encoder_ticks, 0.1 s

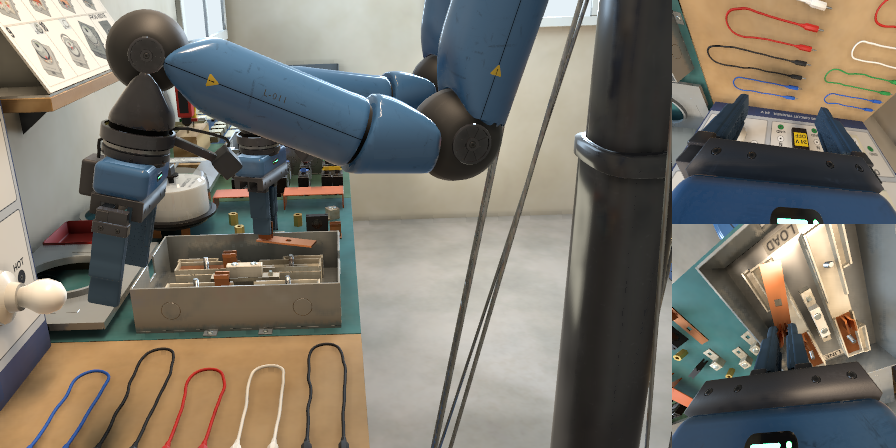R joints -21 1 99 0 -101 41, 420 -83 106, 0 0 -100, 34 94 0, 14. L joints 11 10 106 0 -101 -11, 526 305 202, 24 5 -97, -1 100 5, 94. Torso joints 845. Base. Camera 303 926 475, 0 -94 -35, -100 1 -3
1805,2062,3179,2046,904,2516,14,2177,2156,3251,2047,899,1919,94,845,0,0,2048

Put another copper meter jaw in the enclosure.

1792,2071,3153,2047,919,2373,0,2177,2156,3251,2048,899,1919,94,845,0,0,2048
